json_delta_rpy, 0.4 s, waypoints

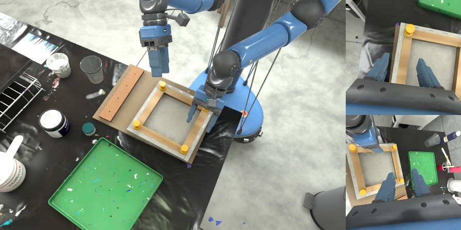R 439 -364 261, 65 18 -74, 74 -35 57, 39. L 508 -225 87, 46 -20 -87, -39 -92 0, 63. Camera 867 -315 836, -45 0 -89, -9 99 4

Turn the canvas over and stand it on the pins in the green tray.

{"right": {"position": {"x": -0.1, "y": 0.0, "z": -0.6}, "rotation": {"roll": 0.0, "pitch": 0.1, "yaw": 0.0}}, "left": {"position": {"x": 0.5, "y": 0.0, "z": -56.7}}}
